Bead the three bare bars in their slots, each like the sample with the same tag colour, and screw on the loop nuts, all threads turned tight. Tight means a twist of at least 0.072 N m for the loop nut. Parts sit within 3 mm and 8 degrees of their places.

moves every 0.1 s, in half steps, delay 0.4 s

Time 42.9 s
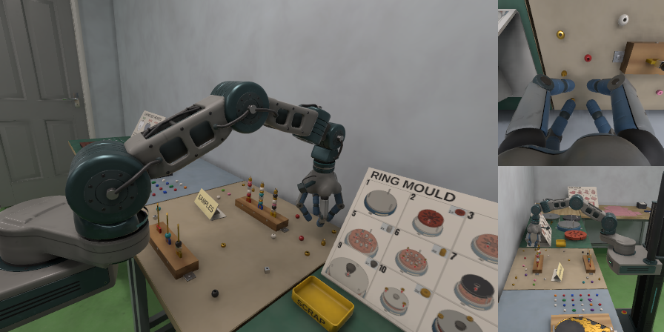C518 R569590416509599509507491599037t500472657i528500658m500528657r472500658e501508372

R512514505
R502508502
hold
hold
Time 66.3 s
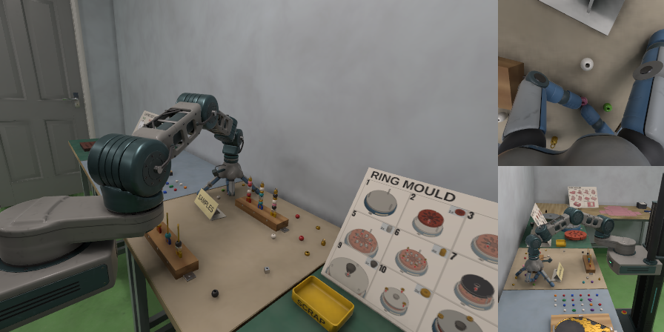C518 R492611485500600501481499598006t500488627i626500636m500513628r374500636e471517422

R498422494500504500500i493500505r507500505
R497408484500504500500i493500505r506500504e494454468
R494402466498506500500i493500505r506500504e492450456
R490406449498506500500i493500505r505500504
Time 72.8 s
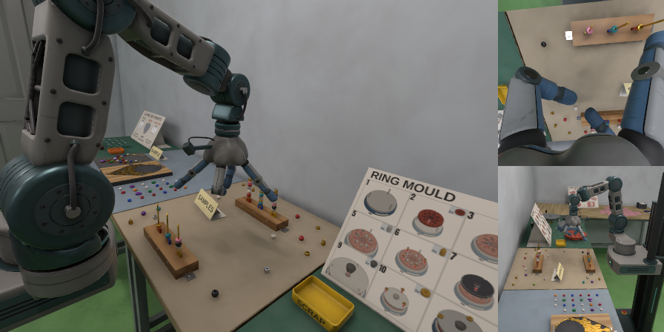C518 R497565391499600500516500599023t500479628i624500638m500521627r377500639e454474339

R596496551500506498500
R596498549500508498500
R596498547502508498500
R596500549502506496500
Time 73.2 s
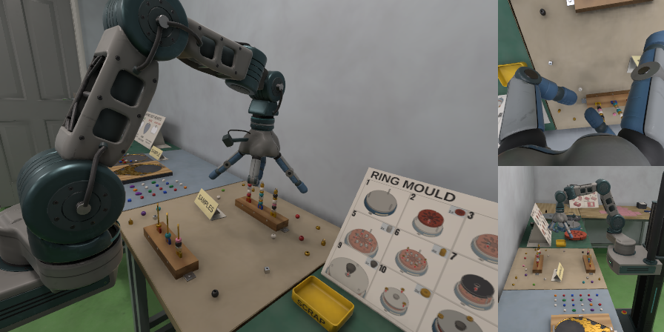C518 R518562401499600500521500598023t500479628i624500638m500521627r376500638e468480352

R596502549500506496500
R594504548500508498500
R584516544500508498500
R574532538500506498500
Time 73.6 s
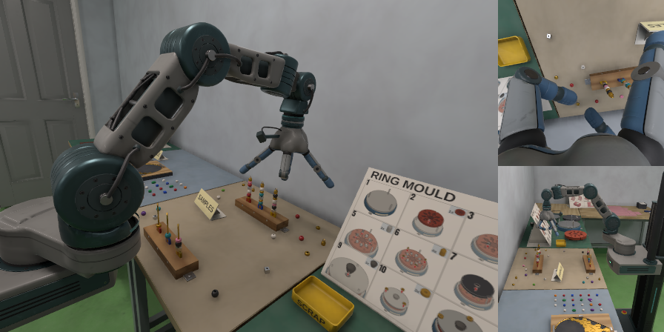C518 R541561412499600500526500596023t500479628i624500638m500521627r376500638e487491369

R561556533500506498500
R551580528502506498500
R541596522502508498500
R533602516502508498500
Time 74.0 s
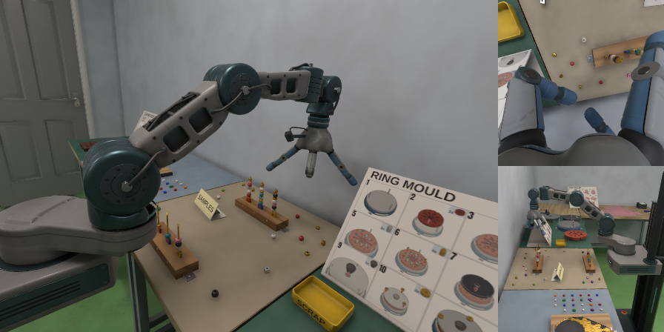C518 R559563421499600500531501595023t500479628i624500638m500521627r376500638e501505384

R523602513500506498500
R514596509500506498500
R508578506500506498500
R504556502500506498500
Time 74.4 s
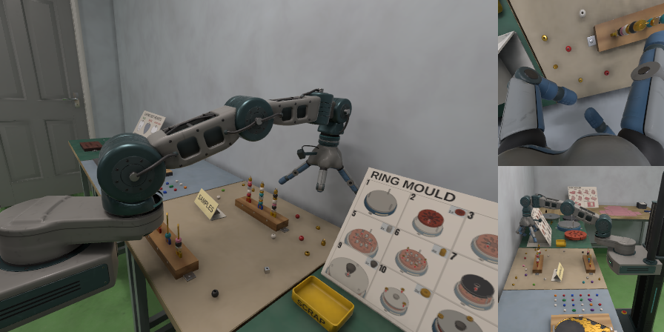C518 R568577426499600500535501594023t500479628i624500638m500521627r376500638e506517391

R502534502500504498500
R502518500
R502508500
hold
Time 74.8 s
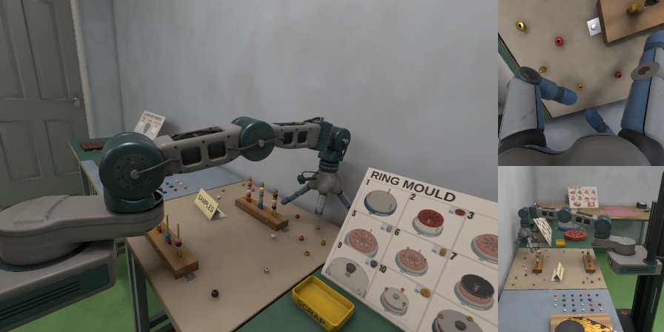C518 R571597427499600500539501592023t500479628i624500638m500521627r376500638e508528394

hold
hold
hold
hold
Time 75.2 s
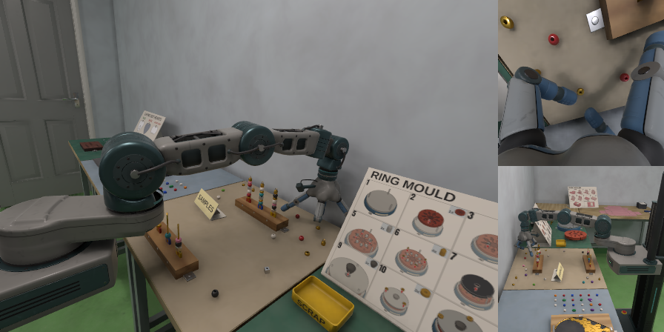C518 R572602427499600500541500591023t500479628i624500638m500521627r376500638e509530394

R500520500
R502538500
R502546502
R502540502
R500526500
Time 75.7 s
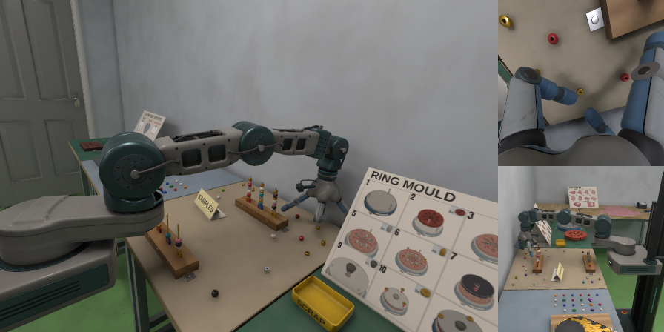C518 R572602428500600500541500591023t500479628i624500638m500521627r376500638e509530394

R500516498i501500499
hold
R500514500
Ri498500502
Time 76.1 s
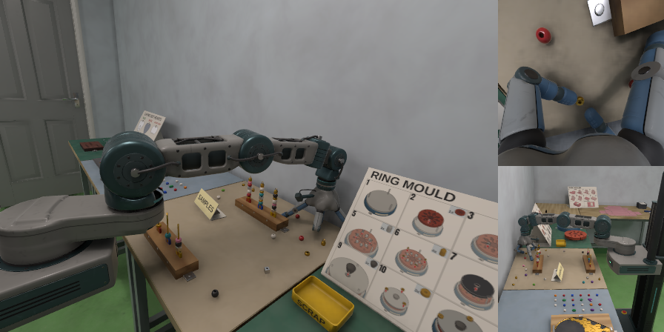C518 R572611428500600500541500591023t500479628i625500637m500521627r375500637e509536395

Rr503500502
Rt500505500i495500504m500495501r503500502
Ri496500504r503500503
Rt500505500r503500503
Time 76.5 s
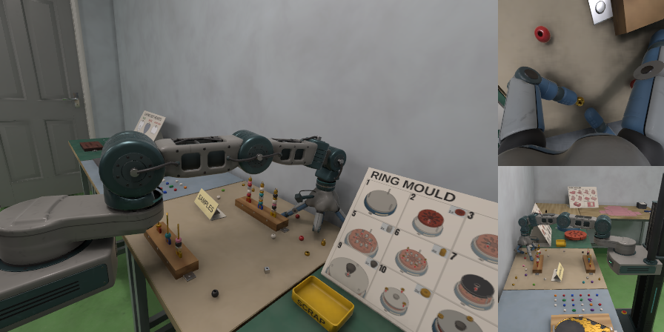C518 R572611428501600500541500591023t500479628i628500634m500521627r374500636e509536395

Rt500505500m500495500
Rt500505500m500495500
Rt500505500m500495500
Rt500505500m500495500
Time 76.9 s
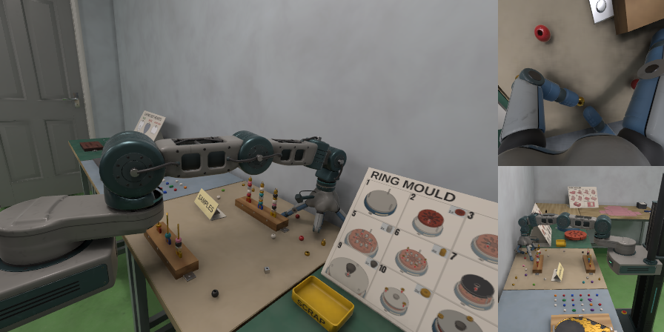C518 R573611428500600500541500591016t500483628i628500634m500517628r373500635e509537395

Rt500501499m500499498
Rt500502497i494500506m500497496r505500505
Rr506500506
hold
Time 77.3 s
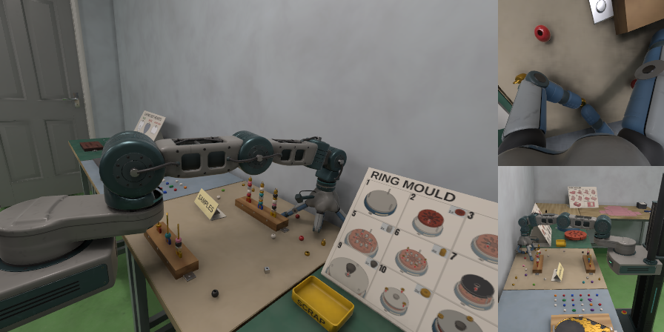C518 R573611428500600500541500591006t500488628i628500634m500513628r373500635e509537395

Ri493500507m500496497
Rr507500507
hold
hold
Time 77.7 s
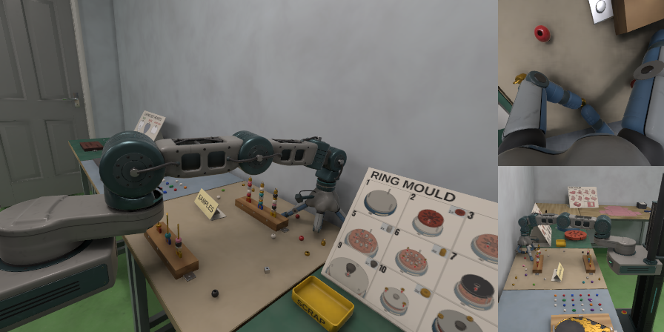C518 R573611428500600500541500591006t500488627i627500635m500513627r373500635e509537395

R498504498
R498496498
R498490498i493500507r507500507
R498484500i493500507r507500507
R498466500i492500506r508500506
